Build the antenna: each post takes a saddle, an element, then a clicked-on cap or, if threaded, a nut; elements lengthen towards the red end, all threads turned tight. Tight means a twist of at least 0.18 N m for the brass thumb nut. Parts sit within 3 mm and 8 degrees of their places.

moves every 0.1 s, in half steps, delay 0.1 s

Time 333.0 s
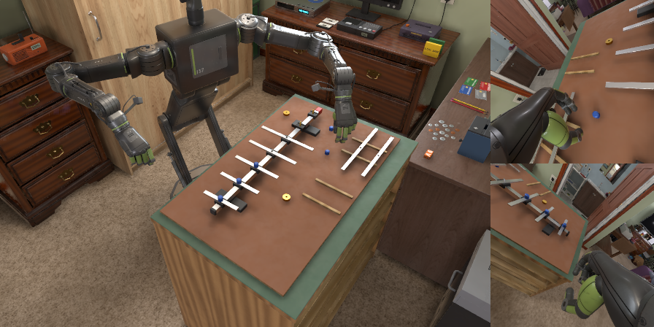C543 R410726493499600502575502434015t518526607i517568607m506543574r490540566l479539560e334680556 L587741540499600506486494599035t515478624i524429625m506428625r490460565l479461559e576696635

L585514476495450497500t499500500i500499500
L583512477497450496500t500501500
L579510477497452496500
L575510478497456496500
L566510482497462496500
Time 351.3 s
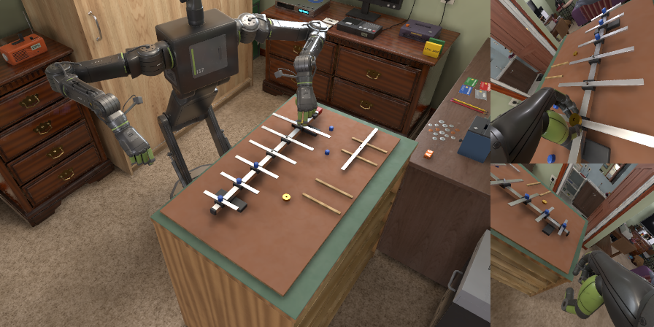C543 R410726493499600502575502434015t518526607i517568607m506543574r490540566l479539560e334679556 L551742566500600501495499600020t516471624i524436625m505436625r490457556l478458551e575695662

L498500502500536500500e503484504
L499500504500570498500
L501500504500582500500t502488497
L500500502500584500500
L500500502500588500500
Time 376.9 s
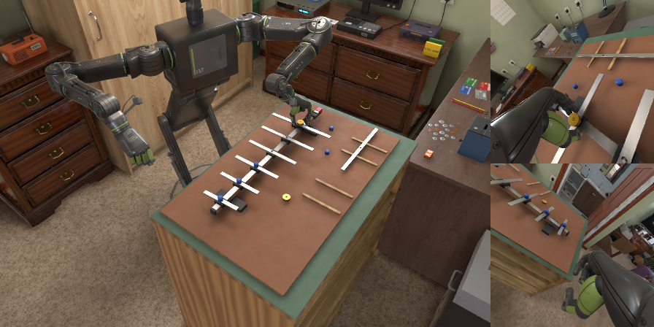C543 R410726492499600502575502434015t518526607i517568607m506543574r490540566l479539560e334679556 L551743565500600499407499462032t515477624i524430626m507429625r490459566l478461559e570670614

hold
hold
L500500502500504500500t500495500i500507500m500505500
L500500502500508500500
L501500504500510500500i500507499m500505500
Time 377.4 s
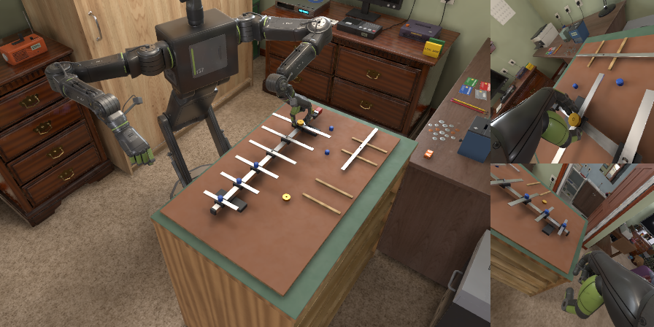C543 R410726492499600502575502434015t518526607i517568607m506543574r490540566l479539560e334679556 L552743566499600499407499464027t515474624i524433626m507432625r490459566l478461559e571670614

L501498504500512500500t500496500i500505499m500501499
L500498502500518500500t500496500i500502499
L498498502500528500500t500497499i499503499m500502499
L499498504500556500500t501493498i499505499m500505499r500500498l501499499e510486533
L501498504500584500500t501489497i498508498m499507498r500500497l501499497
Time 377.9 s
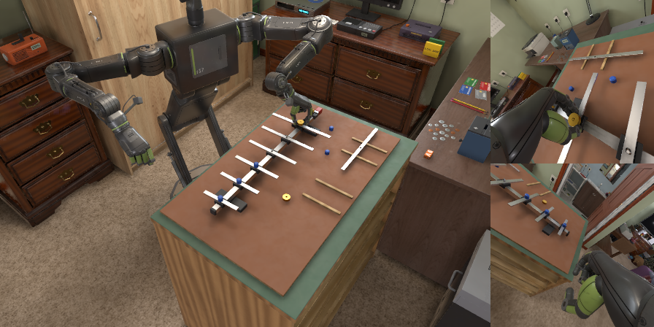C543 R410726492499600502575502434015t518526607i517568607m506543574r490540566l479539560e334679556 L551743566499600500401499485021t515471624i524436626m507434625r490459566l478461559e572669618

L501498504500598498500t500489497e523488579
L501498504500600498500t500488497i499508498r500500497l501500497
L501498504500600500500r500500497e517500603
L501498504500600500500t499488497l500500498
L503498506500596498500r500500497l500500498
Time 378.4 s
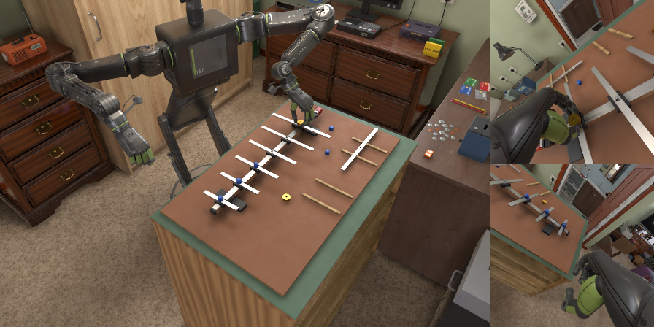C543 R410726493499600502575502434015t518526607i517568607m506543574r490540566l479539560e334679556 L551743566499600501429499570019t516471624i524438626m506435625r490460561l479461555e577668644

L503498506500592498500e498500580
L503498504502582500500r500499497l500499498e495482552
L503498504500568500500
L505498503500560500500
L504498501500556502500m500506498r500499498l500499499
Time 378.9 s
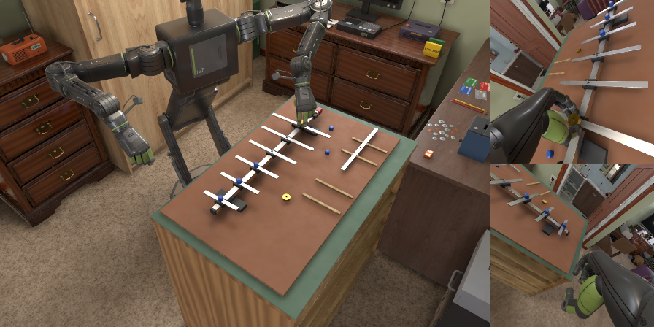C543 R410726493499600502575502434015t518526607i517568607m506543574r490540566l479539560e334679556 L551743566501600501498499600019t515470624i524437626m506435625r490459558l479460552e576665656

L504498501500554502500e500502498
L504498501500552500500e504526499
L504498501502552500500t499489496r499499499l500499499
L506498501502558500500
L504498499500568502500
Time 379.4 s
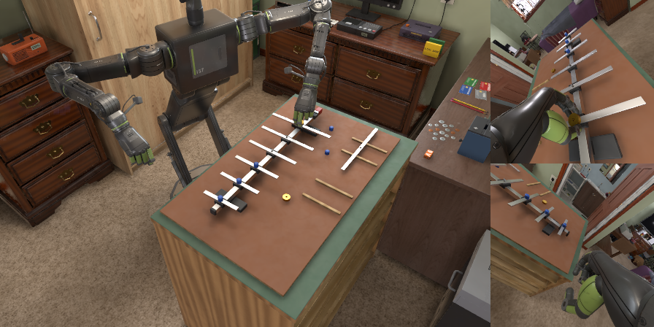C543 R410726493499600502575502434015t518526607i517568607m506543574r490540566l479539560e334679556 L551743566501600501548498588019t515470624i524437626m506435625r490458556l478458551e577669654

L504498499500574502500
L504498499502584502500
L504498499502594500500e500510421
L504498497502600500500
L502496498502602500500e488504403
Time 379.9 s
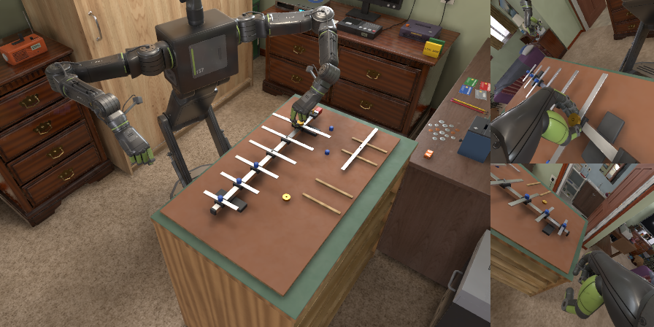C543 R410726493499600502575502434015t518526607i517568607m506543574r490540566l479539560e334680556 L552743566502600500596498527019t515470624i524437626m506435625r490457556l478458551e577674638

L502496498502600502500
L502498498502602500500e477500409
L500498498502602500500
L500496498502602500500t498489497e472496426
L498496498502600500500
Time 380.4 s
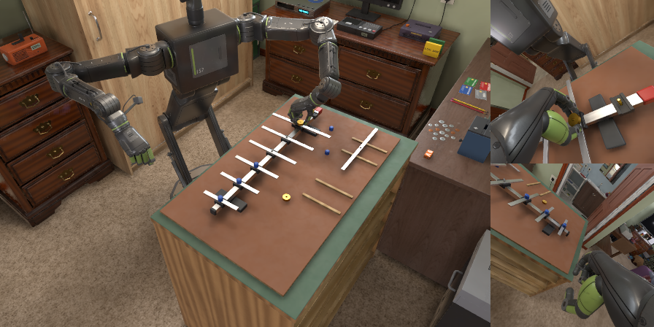C543 R410726493499600502575502434015t518526607i517568607m506543574r490540566l479539560e334679556 L552743566501600499577499436019t515470624i524438626m506435625r490457556l478458551e572674616

L498496498502600498500e475490450
L498496498500602498500
L496496499500598498500e480480467
L496496499502562500500
L496496501502524500500
